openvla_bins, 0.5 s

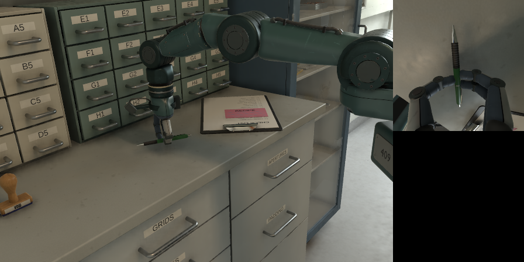R -79 28 958, 4 92 39, -32 -36 87, 5, tips 0 -12 108, 10 8 109, -10 8 108. Camera 412, -6 -92 -38

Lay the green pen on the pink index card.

128 124 126 128 128 128 0 128 128 128 128 128 128 128 128 128
